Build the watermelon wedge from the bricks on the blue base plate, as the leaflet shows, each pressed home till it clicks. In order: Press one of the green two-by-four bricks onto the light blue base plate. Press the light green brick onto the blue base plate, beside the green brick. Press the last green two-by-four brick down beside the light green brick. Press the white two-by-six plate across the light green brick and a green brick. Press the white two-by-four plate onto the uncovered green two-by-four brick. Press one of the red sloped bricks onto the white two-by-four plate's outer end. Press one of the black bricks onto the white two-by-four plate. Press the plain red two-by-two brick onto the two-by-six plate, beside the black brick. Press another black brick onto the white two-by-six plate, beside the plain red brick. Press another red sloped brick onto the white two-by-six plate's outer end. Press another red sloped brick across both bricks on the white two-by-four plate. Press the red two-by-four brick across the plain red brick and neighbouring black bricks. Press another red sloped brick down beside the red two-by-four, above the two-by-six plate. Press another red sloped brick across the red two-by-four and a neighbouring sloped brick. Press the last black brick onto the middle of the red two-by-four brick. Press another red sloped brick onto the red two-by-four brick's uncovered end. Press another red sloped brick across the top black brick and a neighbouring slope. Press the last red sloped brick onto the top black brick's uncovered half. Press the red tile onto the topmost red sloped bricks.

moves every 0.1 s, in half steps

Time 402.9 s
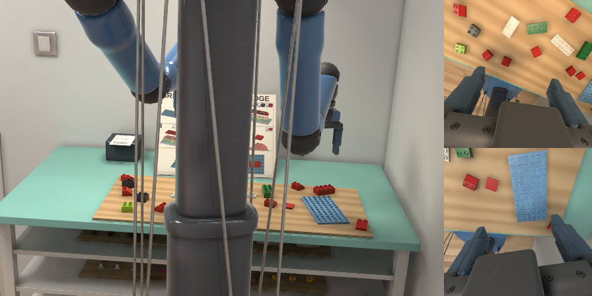C518 R577645680500600500598500519094e552609608 L485625696500600500598500519094e459585623

R500500500500500500460
R492500506 L491500495
R483498517500502500500 L478500489
R471502527500504500500 L461506481
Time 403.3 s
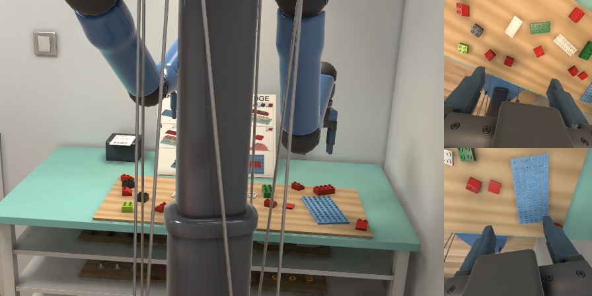C518 R575645682500600500598500518064e552609609 L482625695500600500598500519094e458586622

R458508538500506500500 L446514474
R447512552500508500500 L428524466
R436518564500508500500 L415530460
R428524570500508500500 L406536455
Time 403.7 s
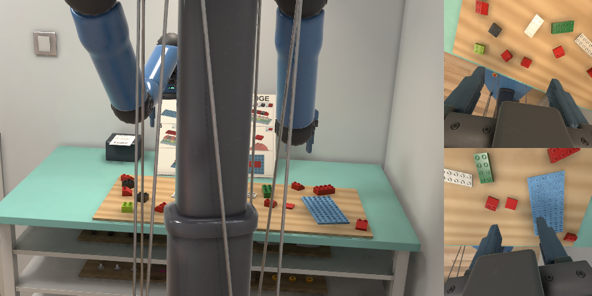C518 R562649695500600499599500513054e549606616 L465631687500600500598500519094e449595614

R427530571502508501500 L405540454
R435528565502508501500 L406538455
R445524553502508501500 L406534455
R459518541503506500500 L406528455
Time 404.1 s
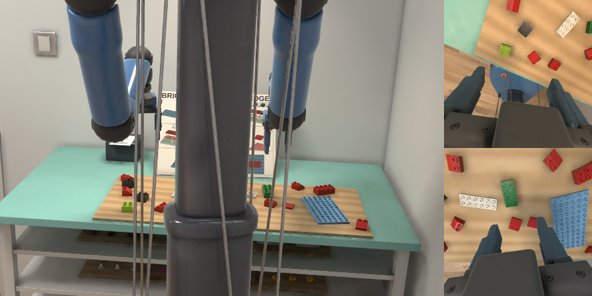C518 R548655708500600499600500507054e545601628 L443639677500600500598500519094e440604602

R469514529503504500500 L406526455
R481508518 L415522457
L428518463
L444514472
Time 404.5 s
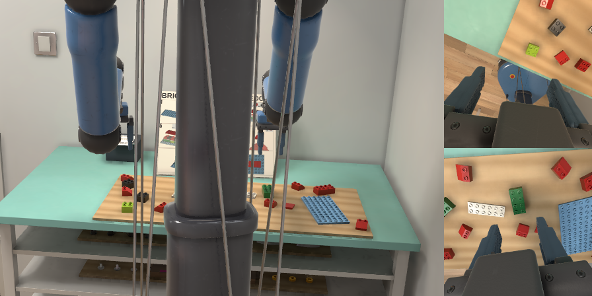C518 R545657711500600500600500505054e543599631 L426644668500600500598499519094e434608592

L461512481
L477506490
L490502496
hold
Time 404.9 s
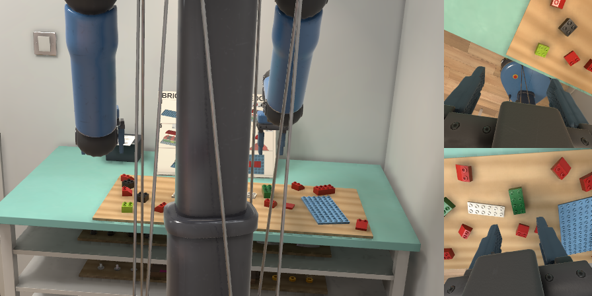C518 R545657711500600500600500505054e543599631 L421645666500600500598500519094e432609590

hold
hold
R500504500 L501504498
R500516500e500516503 L501516498e500516500
R500530500e500534503 L500532500e500534500
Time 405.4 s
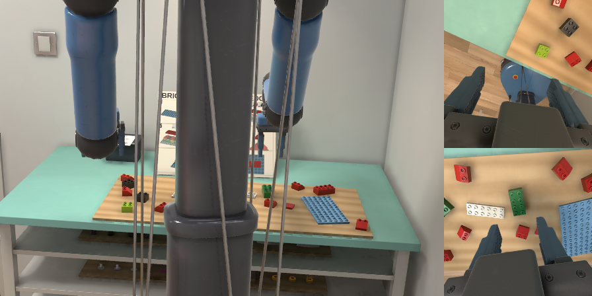C518 R545660711500600500600500505054e543600631 L421648666500600500598500519094e432610590

R500544500e500542500 L500544500e500542500
R499550502e499540502 L500548500e501542498
R500546500e499540502 L500546500e501540498
R500538500e500540500 L500540500e500540500
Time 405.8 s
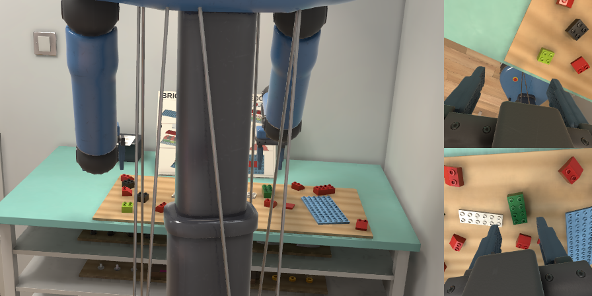C518 R545670711500600500600500505054e543609631 L421658666500600500598500519094e432619589

R501538498e500540500 L500538500e500540500
R500538497e500540500 L500536500e500540500
R498538499e500538500 L500538500e500540500
R500532500e500538503 L500532500e499538502
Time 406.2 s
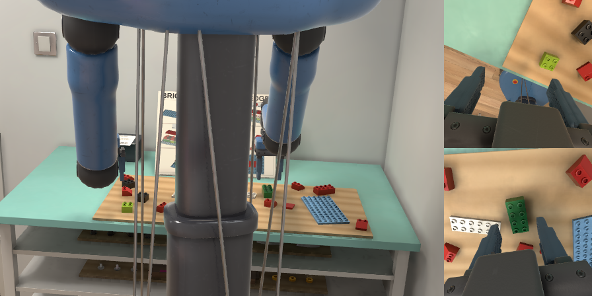C518 R545679711500600500600500505054e543618631 L421667666500600500598500519094e432628590

R500518500e500532503 L500518500e500532503
hold
hold
hold
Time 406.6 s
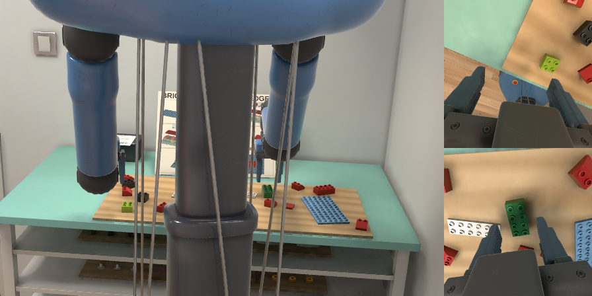C518 R545680711500600500600500505054e543622631 L421668666500600500598500519094e432632590

hold
hold
R500502500500500500492
R500504500
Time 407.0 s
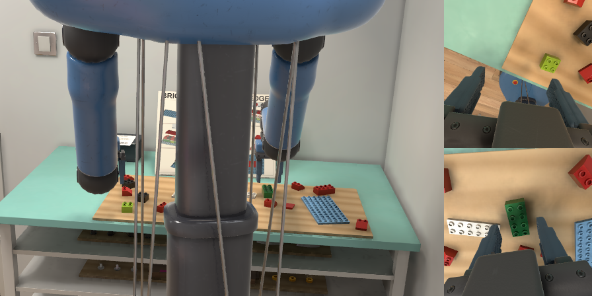C518 R545680711500600500600500505054e543622631 L421668666500600500598500519094e432632590

R500508500
R500514497
R500520497500502500500
R500526500
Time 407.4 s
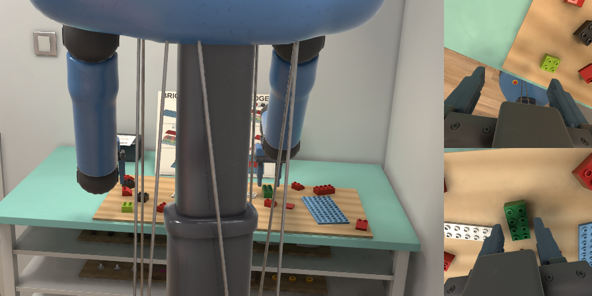C518 R545684711500600500600500505046e543622631 L421668666500600500598500519094e432632590

R500526500
R500524500
R500518500
R500512500
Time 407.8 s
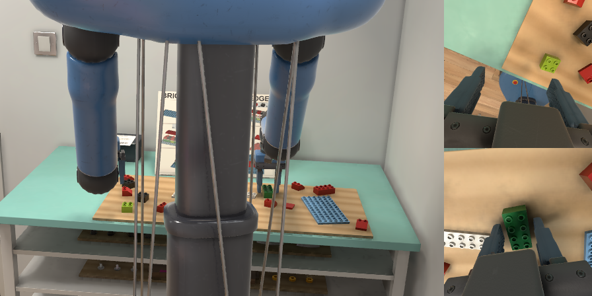C518 R545689711500600500600500505046e543622632 L421668666500600500598500519094e432632590

hold
hold
R500500500500500500460
R500500500500500500460
R500500500500500500460
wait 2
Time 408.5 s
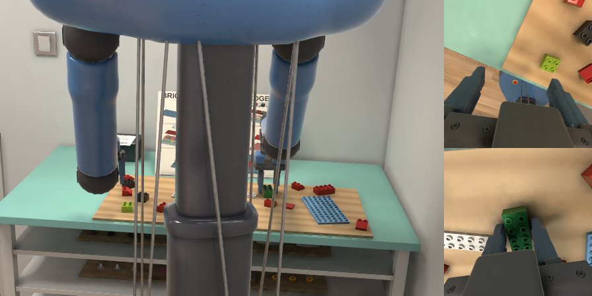C518 R545690711500600500600500505032e543622632 L421668666500600500598500519094e432632590

R500498500500500500468
hold
hold
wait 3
R514490493
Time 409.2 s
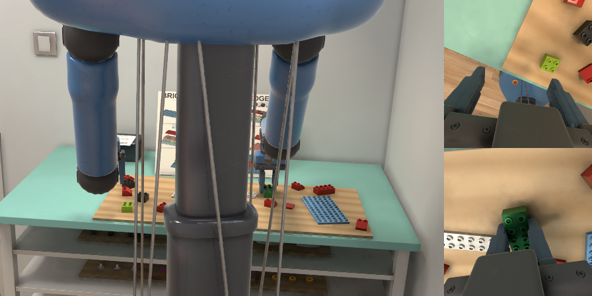C518 R545690711500600500600500505030e543622632 L421668666500600500598500519094e432632590

R528478487500498500500
R541474480500496500500
R557476475500496500500
R573476468500496500500
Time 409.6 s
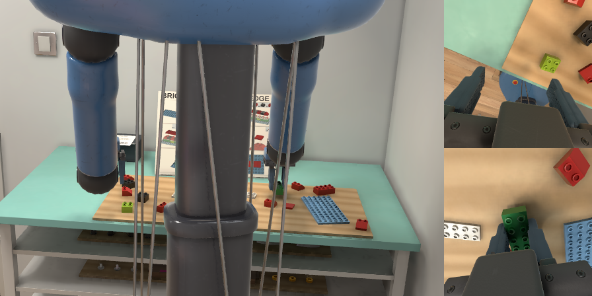C518 R554684707500600500600500507030e547624627 L421668666500600500598500519094e432632590

R583478464500496500500
R588490460498494499500
R587502462498494499500
R576506468500496500500
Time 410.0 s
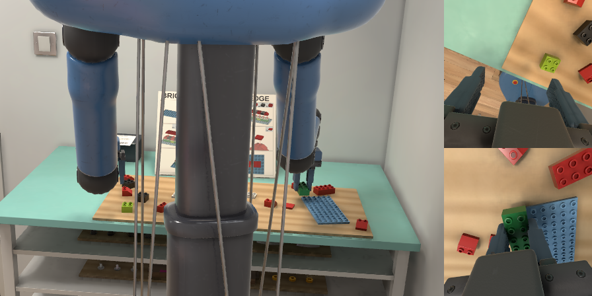C518 R573682699500600500599500511030e553627622 L421668666500600500598500519094e432632590

R561506474500496500500
R545506479
R532506485
R518504492
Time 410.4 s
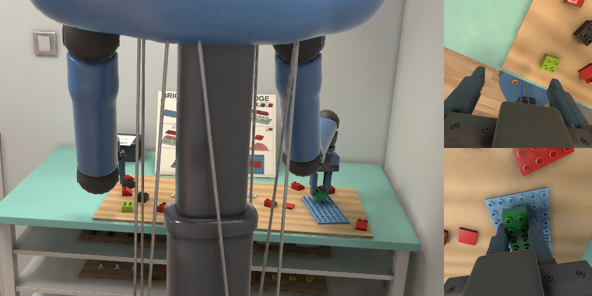C518 R584684694500600500599500513030e557628619 L421668666500600500598500519094e432632590

hold
hold
hold
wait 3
R500504500
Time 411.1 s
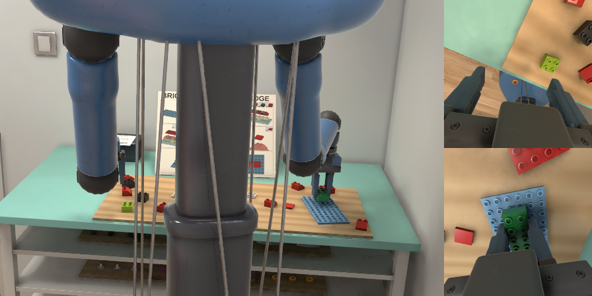C518 R585684694500600500599500513030e557628619 L421668666500600500598500519094e432632590

R500508500
R498510499
R498510499
R500508500
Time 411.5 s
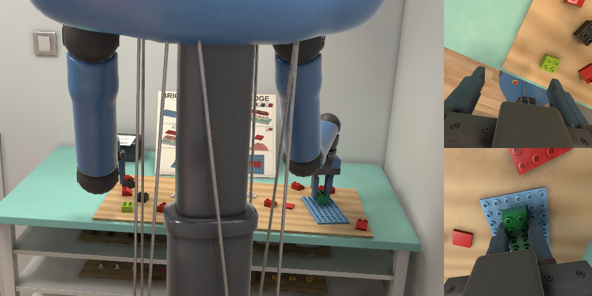C518 R584686694500600500599500513030e557628619 L421668666500600500598500519094e432632590

R500506500
R500506500
R500508500
R500512500
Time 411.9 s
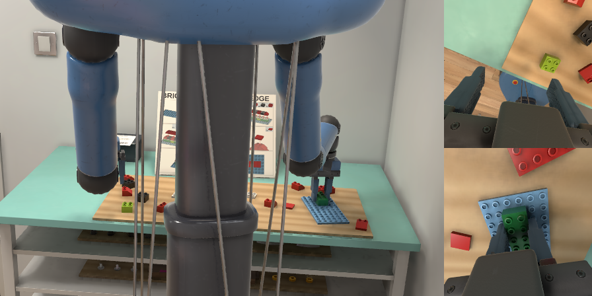C518 R584687694500600500599500513030e557628619 L421668666500600500598500519094e432632590

R500520500
R500526500
R500532500
hold
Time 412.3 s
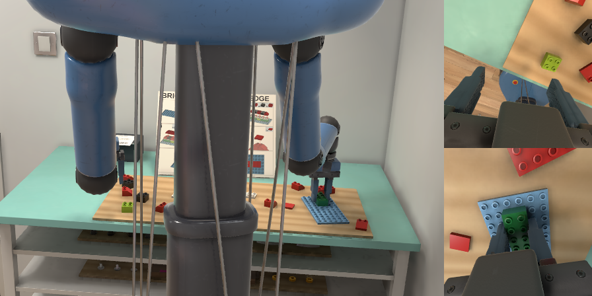C518 R584688694500600501599500513030e557627620 L421668665500600500598500519094e432632590

hold
R498520499
R498514499
R498508499
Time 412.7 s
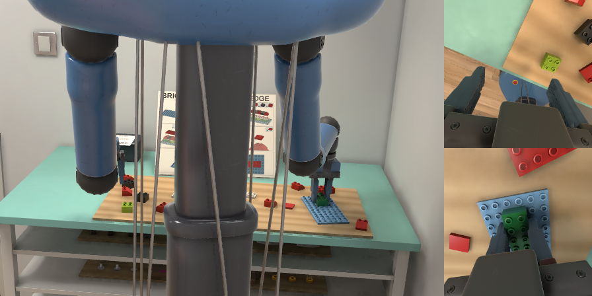C518 R584688694500600501599500513030e557628619 L421668666500600500598500519094e432632590

R498502499
R500500500
hold
hold
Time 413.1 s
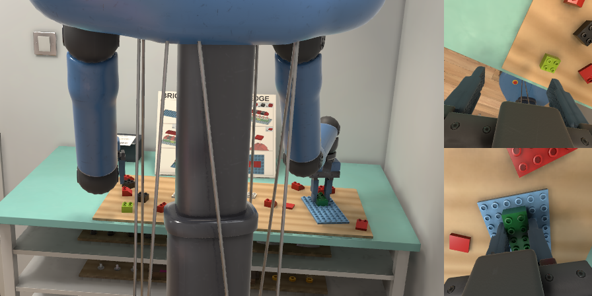C518 R584688694500600500599500513030e557628619 L421668666500600500598500519094e432632590

R498500499500498500523
hold
hold
hold
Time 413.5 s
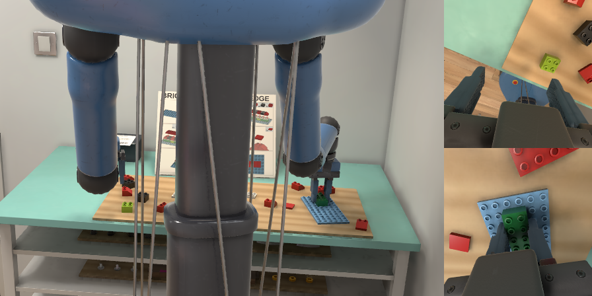C518 R584688694500600500599500513036e556628619 L421668666500600500598500519094e432632590

hold
hold
R501500498
hold
R500500500
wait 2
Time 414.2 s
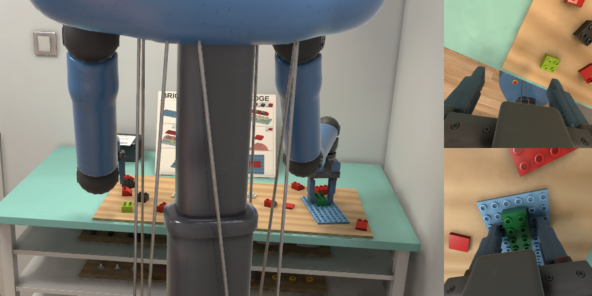C518 R584688694500600500599500513053e557628619 L421668666500600500598500519094e432632590

R500486500
R500472500
R500466500
R497468497
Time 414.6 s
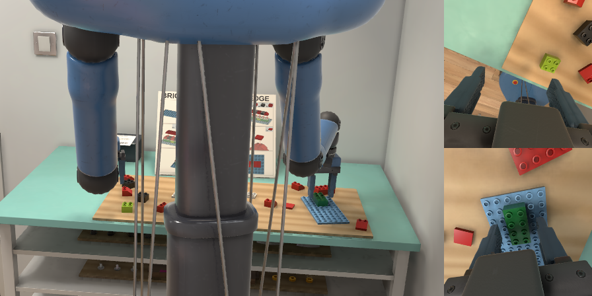C518 R584683694500600500599500513053e557628619 L421668666500600500598500519094e432632590

R484468491
R468470485
R449482476
R430494468
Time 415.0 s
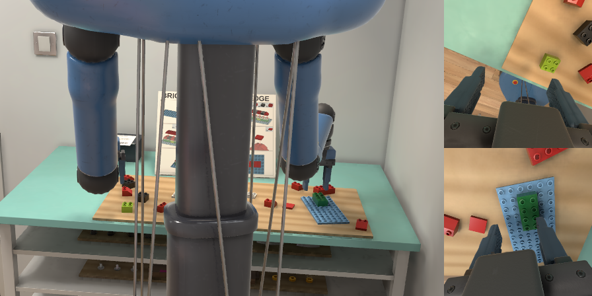C518 R578677691500600501599500513053e553630615 L421668666500600500598500519094e432632590

R409500458497498500500
R396500451
R392500450500498500500
R391500449
